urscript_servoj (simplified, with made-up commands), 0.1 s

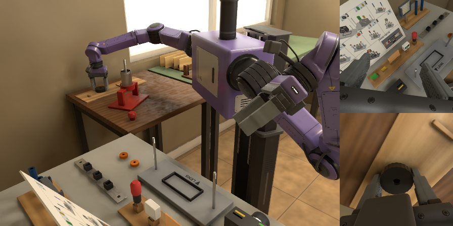R joints 109 71 56 69 74 93 -103, 511 -570 23, 0 -1 -100, -94 34 0, 59. L joints 149 137 101 134 56 131 -78, 259 489 294, 79 -11 -60, -36 -87 -32, 94. Torso joints 711. Base. Camera 541 941 577, -24 -86 -44, -96 29 -4
right: servoj([1.8955, 1.2336, 0.9831, 1.2011, 1.2861, 1.6179, -1.7964])
right: rq_move(96)
left: servoj([2.5984, 2.3972, 1.7545, 2.3335, 0.9708, 2.2877, -1.3577])
left: rq_move(0)
set_torso([0.711])
set_base([0.000, 0.000, 0.0000])

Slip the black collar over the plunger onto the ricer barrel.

right: servoj([1.9285, 1.2457, 0.9809, 1.2220, 1.2635, 1.6411, -1.8125])
right: rq_move(106)
left: servoj([2.5981, 2.3979, 1.7553, 2.3330, 0.9711, 2.2880, -1.3588])
set_base([0.000, 0.000, -0.0003])
